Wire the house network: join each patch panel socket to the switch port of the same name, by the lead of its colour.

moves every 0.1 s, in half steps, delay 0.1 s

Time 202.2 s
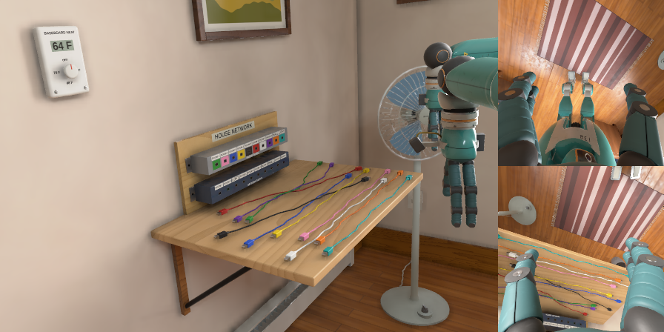C516 R628581553500600499477499403126t500425646i512574647m488574647e703525546 L591583440500600500523500597126t500575645i512426647m488426647e592525366

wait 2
L504502504502500498500
L508506508506498494500
L514510514508498492500e498504498
L519510519512498488500e500500498
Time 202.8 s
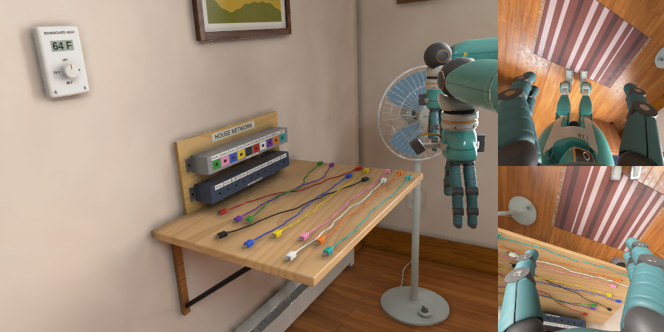C516 R628581553500600499477499403126t500425646i512574647m488574647e703525546 L593585442504600503522496597126t500575645i512426647m488426647e592526365

L525510525515496483500e498504496
L529510531519494481500e496510494
L535512535521492477500e496510494
L539506541523490475500e496512492
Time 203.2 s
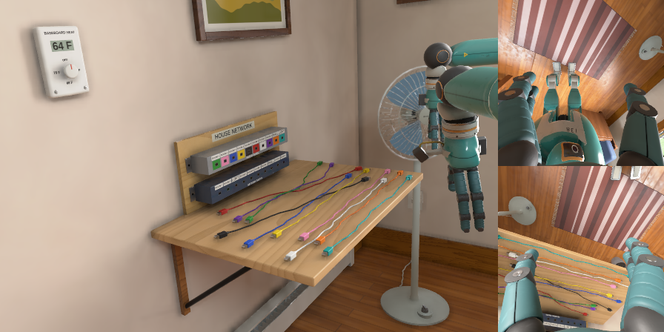C516 R628581553500600499477499403126t500425646i512574647m488574647e703525546 L600587449517597517517480597126t500575645i512426647m488426647e591528364

L544502545527486471500e496512490
L546494549529484467500e496512488
L544486551531480465500e496512488
L542478555531476463500e496512486
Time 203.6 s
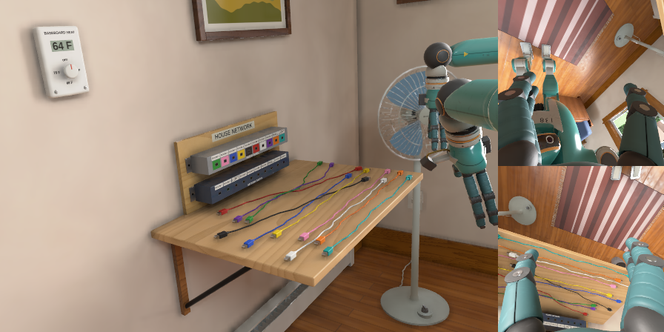C516 R628581553500600499476499403126t500425646i512574647m488574647e703524546 L610585460535585539498459591126t500575645i512426647m488426647e590530362

L536470555533472461500e496512486
L528462555533470457500e496514486
L518454553533464455500e493520484
L504452550531460455500e495516482
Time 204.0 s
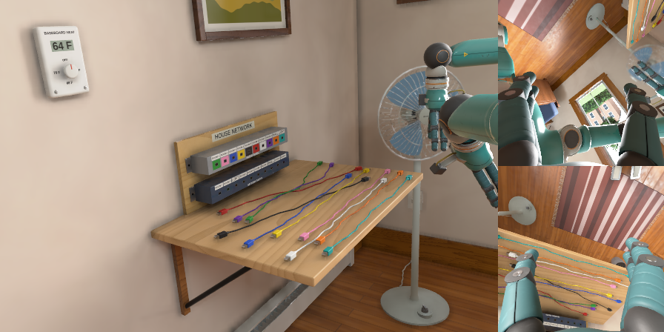C516 R628581553500600499477499403126t500425646i512574647m488574647e703525546 L617577473545559567463445575126t500575645i512426647m488426647e589533360

L486454547528456453500e495518484
L469454541526452453500e497514484
L453466534522448453500
L437472524518444453500
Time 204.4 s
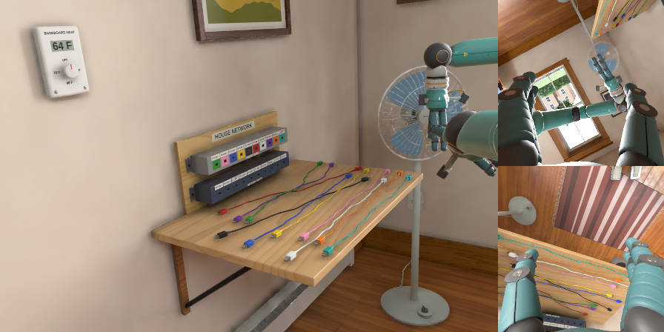C516 R628581553500600499477499403126t500425646i512574647m488574647e703524546 L611567482532530590423454543126t500575645i512426647m488426647e589536356

L426484512515442455500
L414496501513440456500
L410512489509438458500e498516486
L407528475503438460500e497518484
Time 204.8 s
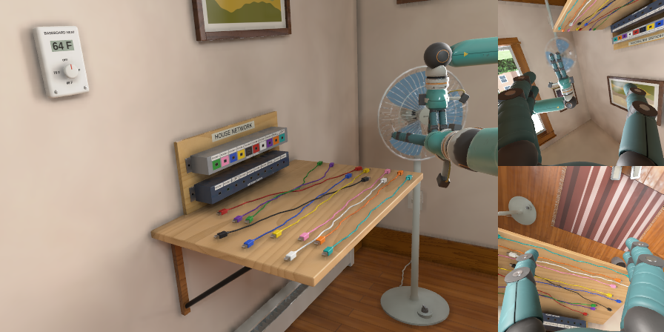C516 R628581553500600499476499403126t500425646i512574647m488574647e703524546 L592565483496516599402482500126t500575645i512426647m488426647e588539353

L407542461499438462500e497516482
L414550449497438466500e500512486
L422562437493440468500e500514486
L430564428489442470500e500512486
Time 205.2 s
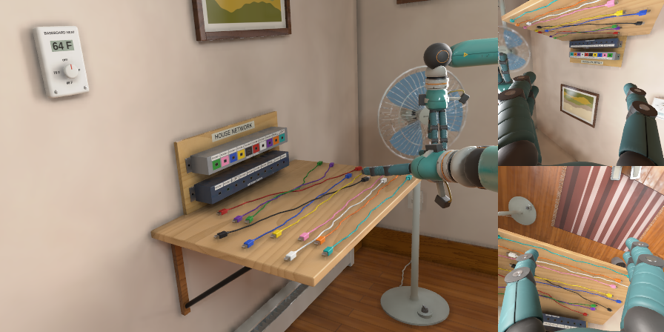C516 R628580553500600499477499403126t500425646i512574647m488574647e703524546 L572576472458525587411507455126t500575645i512426647m488426647e588542349

L441572420485444472500
L453568418483448477500
L463566413483452479500
L475562415481456483500
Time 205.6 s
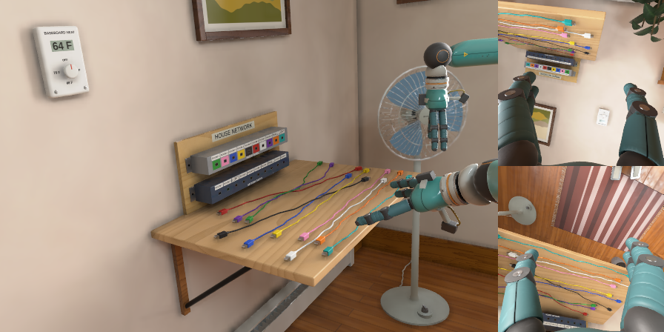C516 R628581553500600499477499403126t500425646i512574647m488574647e703525546 L561592453435544562437515424126t500575645i512426647m488426647e588545346

L483556417481460485500
L491548422482464487500
L496542428482468489500
L500534436484472491500e500512494
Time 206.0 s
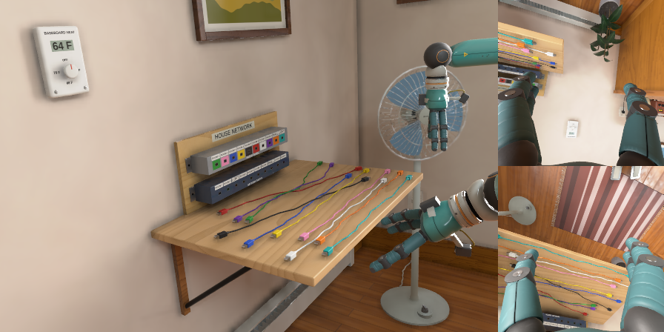C516 R628581553500600499477499403126t500425646i512574647m488574647e703525546 L559603435426557536461508408126t500575645i512426647m488426647e588546344

L502528444486478492500
L503522456488482494500
L503516468492486494500
L503510478494492496500
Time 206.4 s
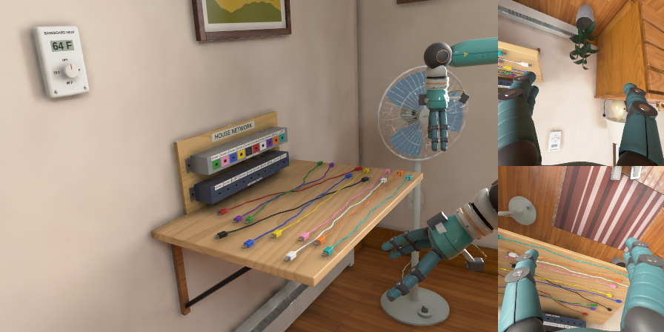C516 R628581553500600499476499403126t500425646i512574647m488574647e703524546 L559608424426564520475501403126t500575645i512426647m488426647e588548343

L502504488496496498500
hold
hold
hold
R498500498
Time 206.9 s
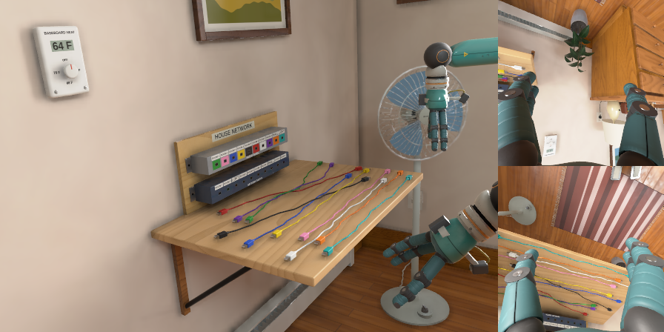C516 R628581553500600499477499403126t500425646i512574647m488574647e703524546 L560609423426565518477500403126t500575645i512426647m488426647e588547343

R494504494496498504500
R488508488492496508500e502510504
R479512483490492510500e500506502
R471514475486490514500e500510504
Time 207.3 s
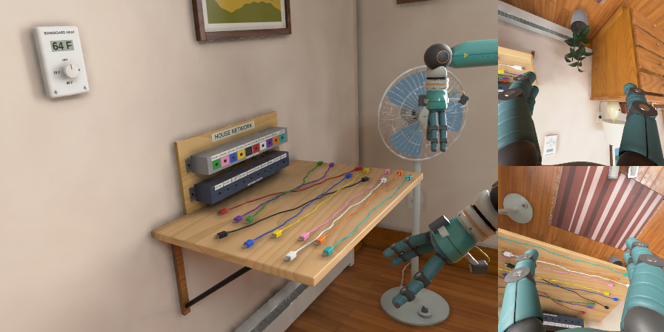C516 R626582551496600495479495402126t500425646i512574647m488574647e703526546 L560609423426565518477500403126t500575645i512426647m488426647e588548343

R465516465483488521500e502516508
R457516457479486525500e502522510
R448514450475486529500e500524512
R442512442473486533500e498528512
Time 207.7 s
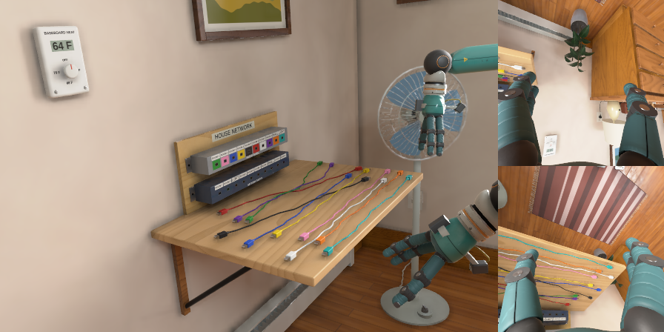C516 R618585543482596481490479403126t500425646i512574647m488574647e703530548 L560609423426565518477500403126t500575645i512426647m488426647e588548343

R436504436471486539500e496530512
R430498430469486541500e492534512
R426490426467488543500e486536512
R421480423468492547500e484534511
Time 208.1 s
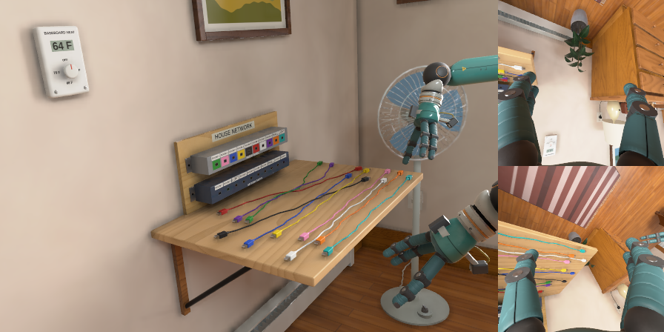C516 R603585527460581458509458410126t500425646i512574647m488574647e701538551 L560609423426565518477500403126t500575645i512426647m488426647e588548343

R421470425468496547500e480530509
R424468429468500547500e476536509
R424460431468506547500e476540509
R426460438467512543500e466536505
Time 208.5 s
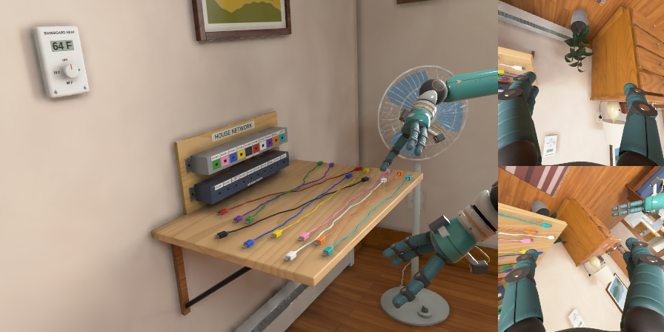C516 R585578511437550441528444422126t500425646i512574647m488574647e696546553 L559609423426565518477500403126t500575645i512426647m488426647e588547343

R428462444469516537500e460532503
R430470450473520531500e456534501
R434472456477524527500e456530499
R441490458481526519500e448528496
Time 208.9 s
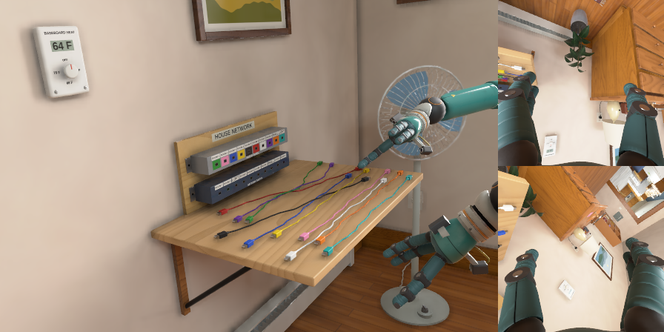C516 R570569498421519442535437431126t500425646i512574647m488574647e687552553 L559609423426564518477500403126t500575645i512426647m488426647e588547343

R447504460486528510500e448524494
R453514464492528504500
R461528463498528496500
R469542463504528490500e443506486
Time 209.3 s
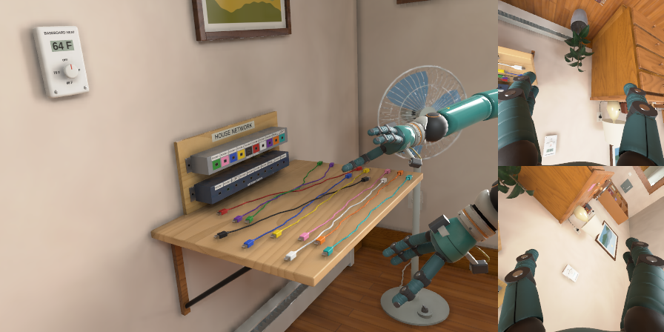C516 R558571490410510458525433431126t500425646i512574647m488574647e674556551 L559609423426565518477500403126t500575645i512426647m488426647e588547343

R481550465511526484500e443504482
R491560464517522479500e443500480
R501562466521520477500e445494478
R511564472525516475500e449490476
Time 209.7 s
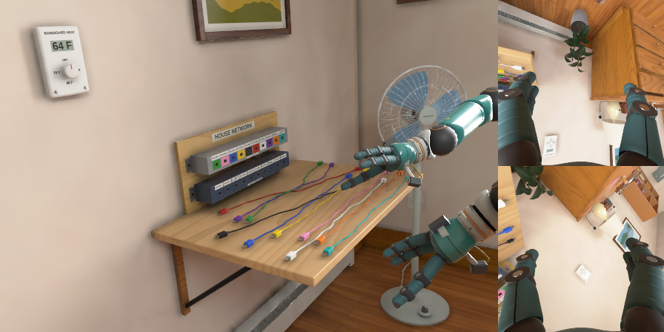C516 R555583482406524476504438422126t500425646i512574647m488574647e662557547 L560609423426565518477500403126t500575645i512426647m488426647e588548343

R521560475529514473500e453484478
R527562481531512473500e453486474 L500502500
R532554487533508475500e459484475
R534546491533506475500e463482477
